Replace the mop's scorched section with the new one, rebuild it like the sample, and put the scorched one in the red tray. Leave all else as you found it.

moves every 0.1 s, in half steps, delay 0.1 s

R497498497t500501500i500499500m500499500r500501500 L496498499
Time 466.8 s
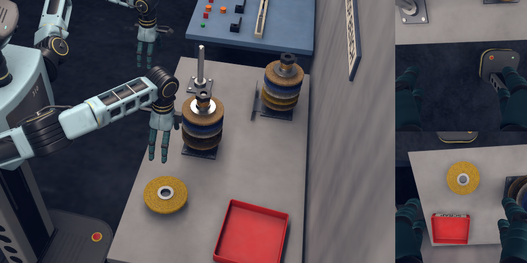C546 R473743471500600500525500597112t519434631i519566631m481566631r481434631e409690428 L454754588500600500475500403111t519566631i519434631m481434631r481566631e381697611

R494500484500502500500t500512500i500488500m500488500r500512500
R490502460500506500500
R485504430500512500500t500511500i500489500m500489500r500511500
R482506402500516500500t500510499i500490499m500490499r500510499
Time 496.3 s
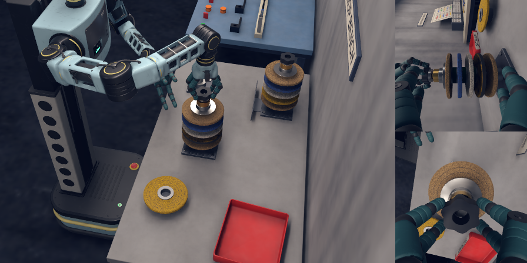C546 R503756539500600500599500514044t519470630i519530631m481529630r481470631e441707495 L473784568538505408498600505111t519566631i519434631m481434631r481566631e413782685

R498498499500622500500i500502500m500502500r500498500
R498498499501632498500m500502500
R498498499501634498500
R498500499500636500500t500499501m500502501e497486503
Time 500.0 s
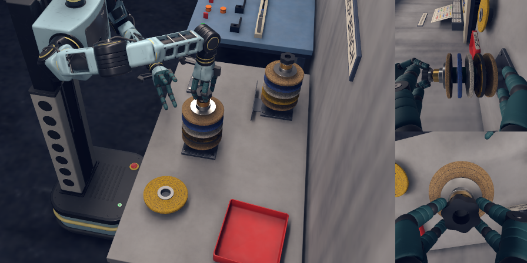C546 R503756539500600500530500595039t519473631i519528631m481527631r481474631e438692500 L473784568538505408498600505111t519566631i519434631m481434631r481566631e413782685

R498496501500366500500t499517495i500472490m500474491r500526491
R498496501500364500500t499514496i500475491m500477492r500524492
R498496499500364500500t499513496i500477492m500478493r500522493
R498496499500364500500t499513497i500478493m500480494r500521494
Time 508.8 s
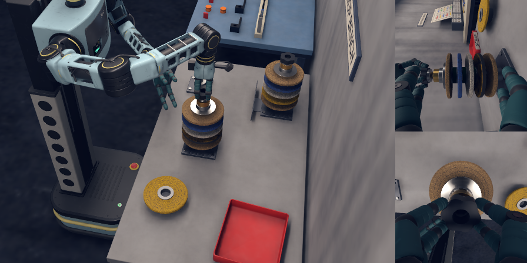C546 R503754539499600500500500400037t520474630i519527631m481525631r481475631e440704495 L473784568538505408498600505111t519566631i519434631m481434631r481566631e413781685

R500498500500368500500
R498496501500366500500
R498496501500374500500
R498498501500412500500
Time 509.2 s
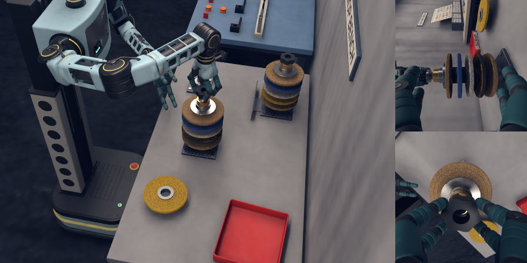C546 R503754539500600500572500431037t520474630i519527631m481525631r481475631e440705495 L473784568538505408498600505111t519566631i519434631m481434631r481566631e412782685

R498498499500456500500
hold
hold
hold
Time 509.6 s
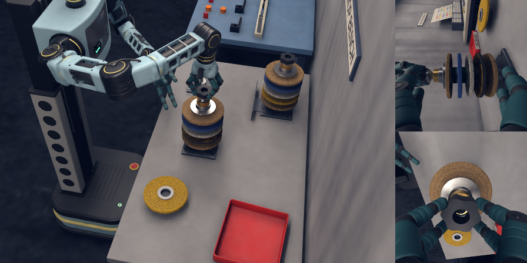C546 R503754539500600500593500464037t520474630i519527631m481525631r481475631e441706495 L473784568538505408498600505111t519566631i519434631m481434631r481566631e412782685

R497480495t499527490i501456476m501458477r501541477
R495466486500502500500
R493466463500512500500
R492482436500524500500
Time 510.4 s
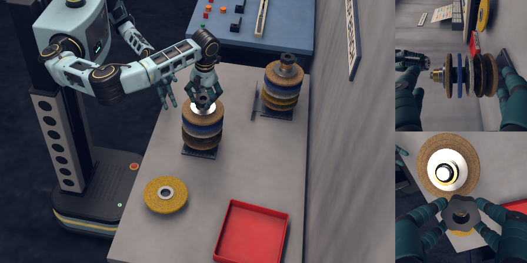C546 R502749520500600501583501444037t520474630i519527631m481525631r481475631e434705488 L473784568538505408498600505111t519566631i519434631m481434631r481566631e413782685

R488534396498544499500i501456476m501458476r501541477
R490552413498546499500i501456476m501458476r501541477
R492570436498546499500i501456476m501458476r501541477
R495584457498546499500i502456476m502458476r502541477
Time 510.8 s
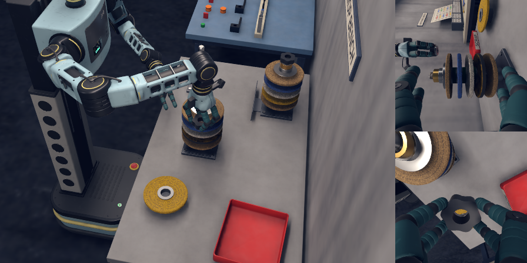C546 R500756502500600501565501424037t520474630i519527631m481525631r481475631e427708481 L473784568538505408498600505111t519566631i519434631m481434631r481566631e413782685

R495602478500544500500i502456476m502458476r502541477
R496614493500542500500i502456476m502458476r502541477
R498624501500542500500i502456476m502458476r502541477
R497628505498540499500i502456476m502458476r502541477e508542502
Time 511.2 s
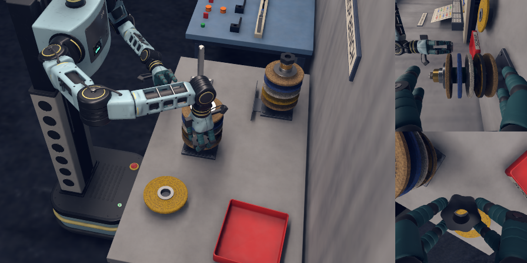C546 R500775498499600501542501409037t520474630i519527631m481525631r481475631e426715478 L473784568538505408498600505111t519566631i519434631m481434631r481566631e413782685

R498628508499540498500i502456476m502458476r502541477e513540507
R496626507499540498500i502456476m502458476r502541477e516540510
R498622508501540498500i502456476m502458476r502541477
R497612505501536498500i502456476m502458476r502541477
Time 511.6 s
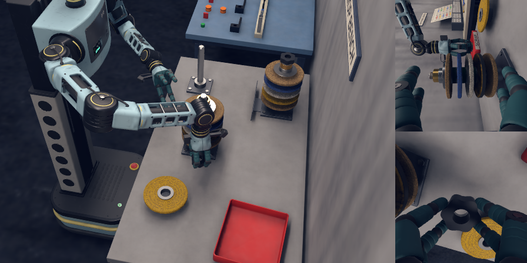C546 R500798498499600500517500402037t520474630i519527631m481525631r481475631e428722479 L473784568538505408498600505111t519566631i519434631m481434631r481566631e413782685

R498588506501526498500t498526490i502456476m502458476r502541477
R497564503501516498500i502456476m502458476r502541477
R499544504i502456476m502458476r502541477
R497534503i502456476m502458476r502541477
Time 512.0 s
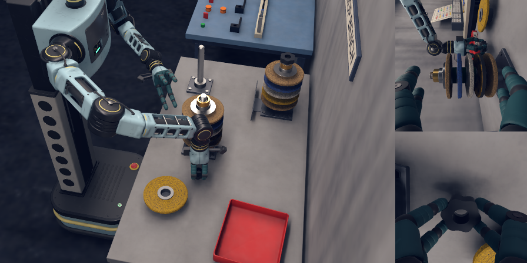C546 R499814499499600501502501400037t519474630i519527631m481525631r481475631e430729482 L473784568538505408498600505111t519566631i519434631m481434631r481566631e412782685

R499522504i502456476m502458476r502541477
Ri502456476m502458476r502541477
Ri502456476m502458476r502541477
Ri502456476m502458476r502541477
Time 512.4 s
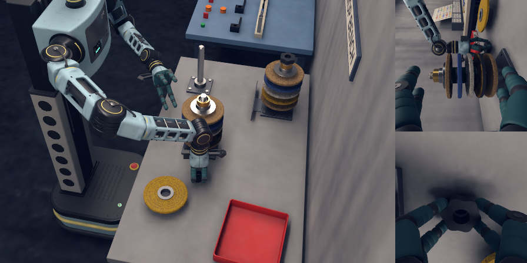C546 R500817499500600501502501400037t519474630i519527631m481525631r481475631e431731483 L473784568538505408498600505111t519566631i519434631m481434631r481566631e412782685

Ri502456476m502458476r502541477
Rt499520493i502465484m502466484r502533485 L500498500t500494500i500506500m500506500r500494500
Rt500507499i501487497m501488497r501512497 L511498497t500488500i500512500m500512500r500488500
Rt500499500i500501500m500501500r500499500 L525500492t500488500i500512500m500512500r500488500
Rt500497500i500503500m500503500r500497500 L534500488t500489500i500511500m500511500r500489500
R498498499t500495500i500505500m500505500r500496500 L536500489t500498500i500501500m500501500r500499500
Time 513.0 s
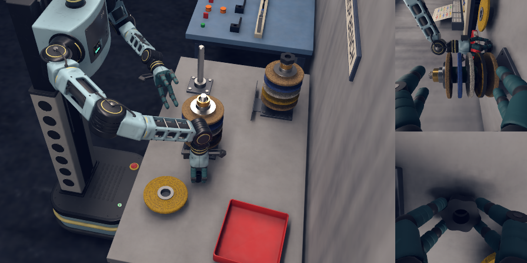C546 R500817499500600501502501400039t519473630i519528631m481526631r481473631e431731483 L475784567538505408498600505096t519556631i519443631m481443631r481557631e414782684

R498484499t499482501i500517500m500518500r500482500 L536498489t500491500i500514501m500514501r500486501
R498470501t499477500i500521499m500523499r500476499 L538500489t500496500i500504500m500504500r500496500
R498460501502502499500t499485501i500515500m500517500r500481500 L536500489r500497499
R498460501506502500500t500495500i500507500m500508500r500492500 L536500489t500496500i500504500m500504500r500496500
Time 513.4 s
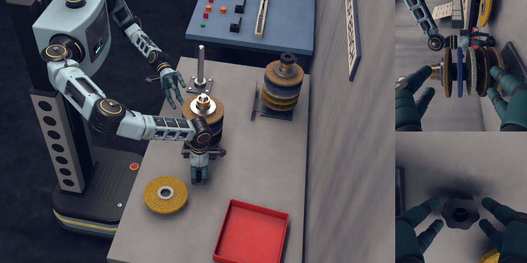C546 R500815499500600501502501400067t519457631i519541631m481540631r481460631e431730482 L482784565538505408498600505078t519547631i519453632m481453632r481547632e421783681

R496466499516506496500 L536500489t500484500i500522499m500522499r500478499
R495470497527508492500r500502500 L534500488t500495500i500507500m500507500r500493500
R495472495535512491500t500501500m500499500 L522500493t500505499i500495499m500495499r500505499
R493470494540512490500r500501500 Li500488499m500488499r500512499
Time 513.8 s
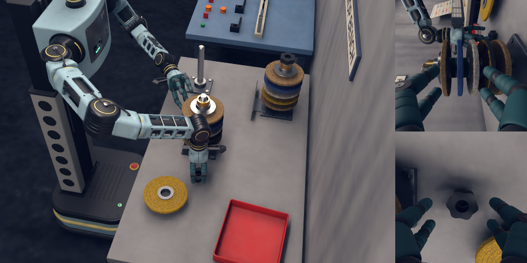C546 R499809499503600509499509400080t519452631i519548631m481548631r481451631e427729479 L488784563538505408498600504056t519537632i519465632m481465632r481535632e428782679

R493468496542512490500
R493468496542512488500
R495468497542514488500
R495468497542514488500
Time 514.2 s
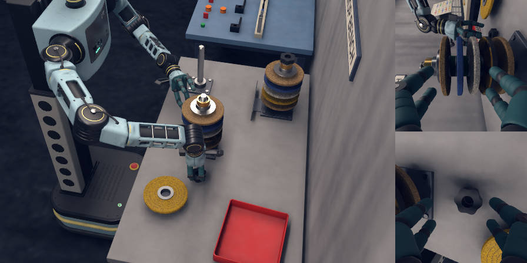C546 R499804499510594532493533406079t519452631i519548631m481547631r481452631e420730474 L490784562538505408498600505077t519547631i519454631m481454631r481547631e429782679

R495468497542512488500
R495468497542512488500
R494470498542512488500
R492470498542514488500
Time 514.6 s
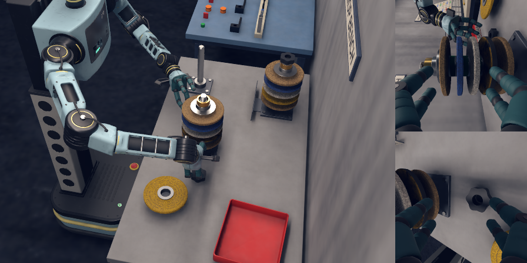C546 R498798498520582554489556418079t519452631i519548631m481547631r481452631e413732471 L490784562538505408498600505078t519547631i519453631m481453631r481547631e429782679

R492472500542512488500
R491474502542512488500
R490478506542512488500
R490480508542514488500 L499498502
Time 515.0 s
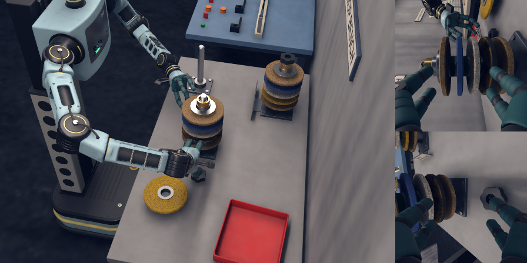C546 R497793498530564571488576436079t519452631i519548631m481547631r481453631e408735470 L490784562538505408498600505078t519547631i519453631m481453631r481547631e429782679

R486478515542512488500e478512496
R482476522542512488500
R473476539542512488500
R466480553542512488500
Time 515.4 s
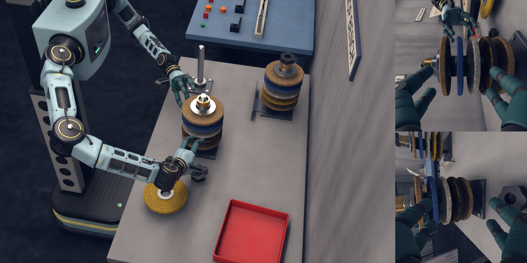C546 R496788500540542581490590458079t519452631i519548631m481547631r481453631e404737469 L490784562538505408498600505078t519547631i519453631m481453631r481547631e429782679

R460484568542512488500
R456488573540512490500
R462492567535510491500
R470496552527508492500
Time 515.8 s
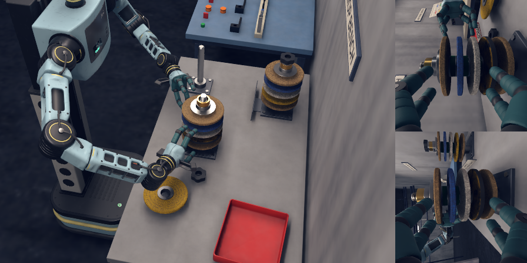C546 R490785511549518585494598483079t519452631i519548631m481547631r481453631e396739468 L490784562538505408498600505078t519547631i519453631m481453631r481547631e429782679

R481498532517504496500
R490498516
hold
hold
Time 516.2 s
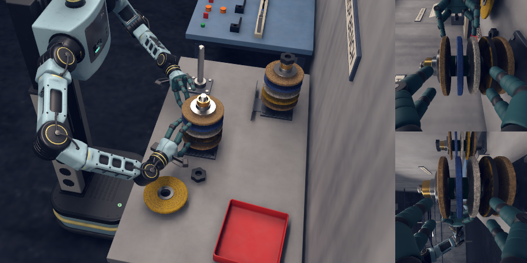C546 R486784517552505585497600496079t519452631i519548631m481547631r481453631e393740468 L490784562538505408498600505078t519547631i519453631m481453631r481547631e429782679

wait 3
R499498504
hold
hold
R499498504
hold
hold
R514500508 L512498493
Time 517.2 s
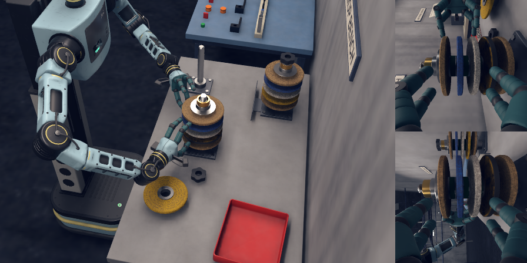C546 R486784518552505585497600496079t519452631i519548631m481547631r481453631e393740468 L490784562538505408498600505078t519547631i519453631m481453631r481547631e429782679

R531500514 L529498485
R546498520 L543498476
R552498522 L548500475e548492473
R548498521 L545500477e546490475
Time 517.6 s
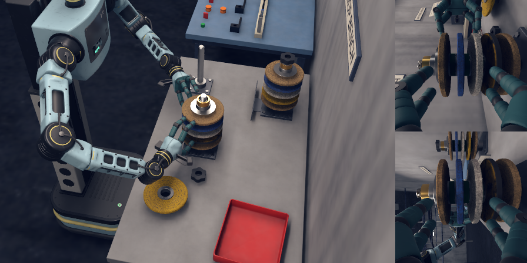C546 R491784519552505585497600496079t519452631i519548631m481547631r481453631e396742469 L494784559538505408498600504078t519547631i519453631m481453631r481547631e434781676

R541496519 L538500481e543488478
R526498513 L525498490
L511498497
hold
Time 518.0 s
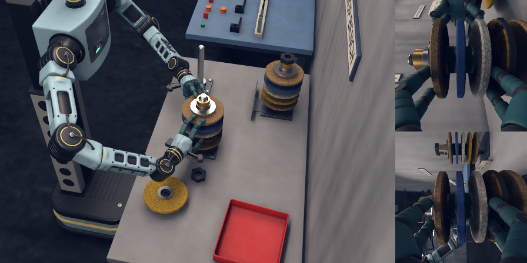C546 R499784522552505585497600496079t519452631i519548631m481547631r481453631e402745471 L501784555538505408498600504078t519547631i519453631m481453631r481547631e441779673

hold
hold
Rt500505500i500495500m500495500r500505500 Lt500494500i500505500m500505500r500494500
hold
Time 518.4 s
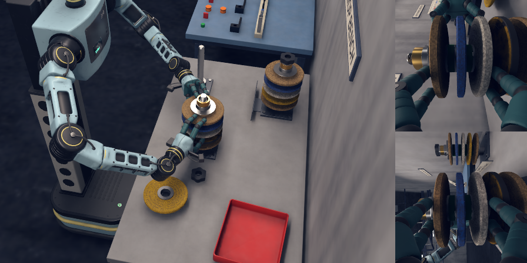C546 R499784522552505585497600496079t519452631i519548631m481547631r481453631e402746471 L502784555538505408498600505078t519547631i519453631m481453631r481547631e442779672

Rt500505500i500495500m500495500r500505500 Lt500494500i500505500m500505500
Rt500501500i500499500m500499500r500501500 Lt500494500i500509500m500509500r500491500
Rt500513500i500481499m500480499r500519499 Lt500481499i500529497m500529497r500472497
Rt500525497i500462493m500462493r500538493 Lt500469494i500546488m500546488r500455488
R498496501t500535492i500450484m500449484r500551484 L498496501t500466492i500550484m500550484r500450484
R498482501 L498482501
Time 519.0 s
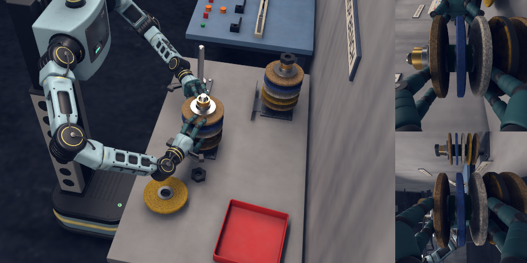C546 R499784522552505585497600496070t519457631i519543631m481543631r481457631e402746471 L502784555538505408498600505069t519542631i519457631m481457631r481543631e442779672

R497466503i500451484 L498466501t500467493i500550484m500550484
R498442501t500532493 L496442501
R497424503r500548485 L496424501500500500500m500549484
R498416501 L498416501
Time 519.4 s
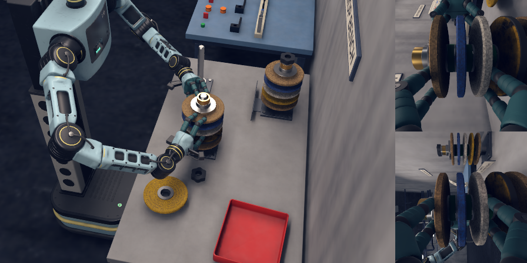C546 R499780522552505585497600496069t519459631i519543631m481543631r481458631e401743470 L502780555538505408498600505068t519542630i519457631m481457631r481542631e438782670

R498410501 L498410501
R499410502e488462489 L497408503
R497410503 L497408503
R498412501 L498412501
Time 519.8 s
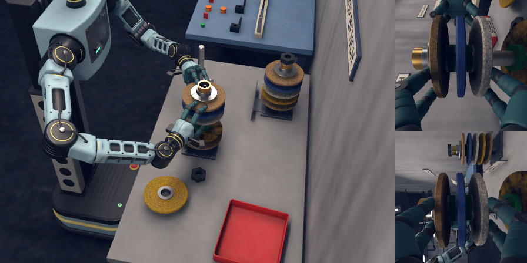C546 R499765522552505585496600496069t519459631i519543631m481543631r481458631e398737468 L502766555538506408498600505068t519542630i519457631m481457631r481542631e437784666

R497412503 L497414503
R497412503 L497412503
R498414506 L497414505
R501420521 L499420520
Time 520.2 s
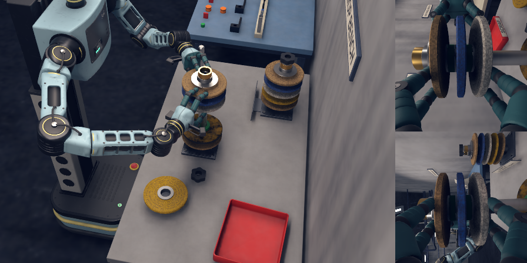C546 R499751522552505585496600496069t519459631i519543631m481543631r481458631e395732466 L502751555538506408498600505068t519542630i519457631m481457631r481542631e441783661

R504430540 L504430540
R511452571 L511452571
R515476593 L515476593e496482569
R517494608 L517494608e482482584
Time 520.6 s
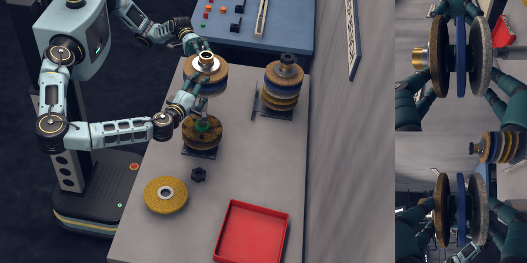C546 R500739528552505585496600496069t519459631i519543631m481543631r481458631e396730466 L503739561538506408498600505068t519542630i519457631m481457631r481542631e446780663

R517500610 L517500610e475480587
R515502611 L515502611e470478585
R511504610 L511504610
R504508611 L506508611
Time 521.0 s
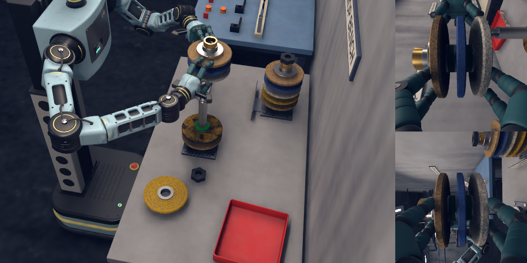C546 R504738547552505585496600496069t519459631i519543631m481543631r481458631e405732469 L507739580538505408498600505068t519542630i519457631m481457631r481542631e441777678

R500510612 L500510610
R494512610 L496512611
R490514609 L492514610
R484518608 L487518606
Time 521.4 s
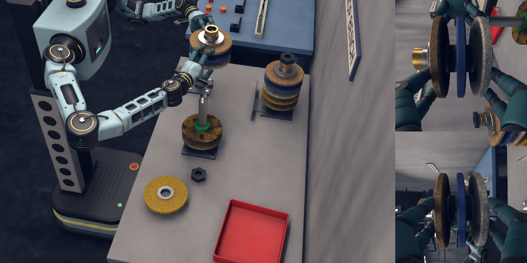C546 R505741567552505585497600496069t519459631i519543631m481543631r481458631e416734473 L508741599539505408498600505068t519542630i519457631m481457631r481542631e432773691

R481520607 L483520605
R479520606 L479522604
R477522604 L477522604
R476522601 L476522599
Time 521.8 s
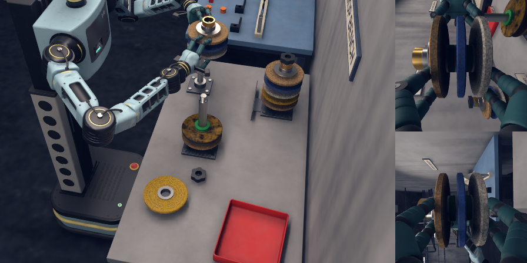C546 R503744586552505585497600496069t519459631i519543631m481543631r481458631e426736479 L505744618539506408498600505068t519542630i519457631m481457631r481542631e419774694

R476520593e550520552 L478520593
R480516577e541520548 L480516577
R483512558e531516539 L485512558
R488506532499502498500e519506523 L490506530
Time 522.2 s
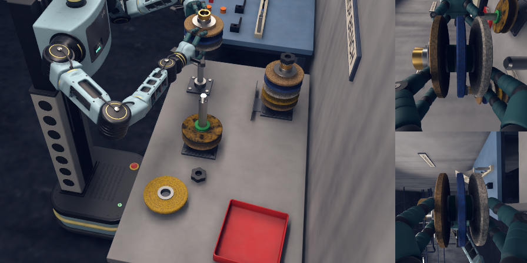C546 R500748603552505585497600496069t519459631i519543631m481543631r481458631e435740488 L502748636539505408498600505068t519542630i519457631m481457631r481542631e410775694

Re510498511 L493502511
hold
R497496497
L496496499
